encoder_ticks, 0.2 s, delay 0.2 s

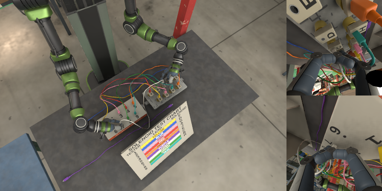R joints 9 14 74 69 -71 126, 593 -117 894, -3 62 -78, -74 -54 -40, 0, tips 0 -14 146, 12 -21 98, -12 6 142. L joints 31 -4 99 64 -79 133, 473 259 900, 10 -57 -81, 90 -30 32, 1, tips 0 19 146, 12 22 98, -12 -18 146. Torso joints 698. Base. Camera 881 -116 1979, -33 18 -93, 46 89 1
2149,2213,2894,2835,1243,3486,0,0,-14,146,12,-21,98,-12,6,142,2406,2006,3179,2773,1147,3566,1,0,19,146,12,22,98,-12,-18,146,698,0,0,2048

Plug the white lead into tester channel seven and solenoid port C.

2148,2211,2892,2834,1246,3483,7,0,-27,145,12,-21,98,-12,16,143,2406,2006,3179,2773,1147,3566,0,0,19,146,12,21,97,-12,-17,146,698,0,0,2048
